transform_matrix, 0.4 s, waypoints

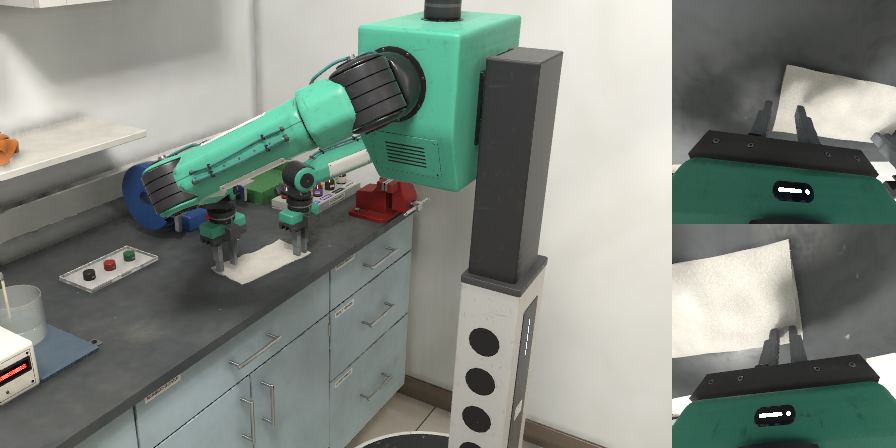R 480 -120 15, 0 0 -100, -13 -99 0, 15. L 560 87 39, -1 -4 -100, -15 -99 4, 34. Base. Camera -520 1298 832, 49 -78 -39, -85 -53 1
right matrix: 0.991 -0.134 0.000 0.480 -0.134 -0.991 0.003 -0.120 0.000 -0.003 -1.000 0.015; gripper: 0.015
left matrix: 0.989 -0.148 -0.009 0.560 -0.148 -0.988 -0.043 0.087 -0.002 0.044 -0.999 0.039; gripper: 0.034
base: 0.000 0.000 0.000

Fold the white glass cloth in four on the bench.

right matrix: 0.991 -0.133 -0.001 0.480 -0.133 -0.991 0.002 -0.120 -0.001 -0.002 -1.000 0.014
left matrix: 0.989 -0.148 -0.009 0.559 -0.148 -0.988 -0.043 0.089 -0.002 0.044 -0.999 0.039
